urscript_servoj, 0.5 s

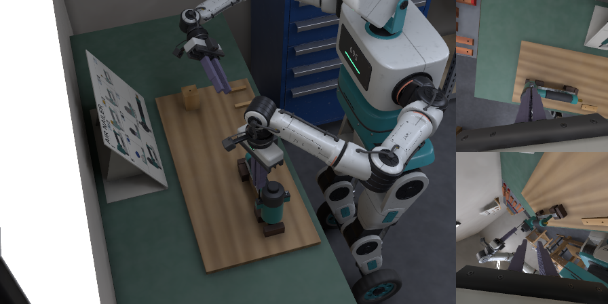R joints 87 48 -89 75 -20 72 52, 510 -99 252, -15 94 -31, -70 -32 -63, 26. L joints 104 43 -85 82 98 -106 -120, 514 264 245, 0 1 -100, 33 -94 0, 3. Torso joints 392. Base. Camera 817 1167 1487, -16 -63 -76, -96 27 -3
servoj([1.5104, 0.8401, -1.5491, 1.3094, -0.3558, 1.2626, 0.9079]) # right
rq_move(203) # right
servoj([1.8223, 0.7464, -1.4834, 1.4355, 1.7169, -1.8500, -2.0882]) # left
rq_move(248) # left
set_torso([0.392])
set_base([0.000, 0.000, 0.0000])

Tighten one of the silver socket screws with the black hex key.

servoj([1.8104, 0.7425, -1.4444, 1.4307, 1.7040, -1.8756, -2.4782]) # left
set_base([0.000, 0.000, -0.0001])
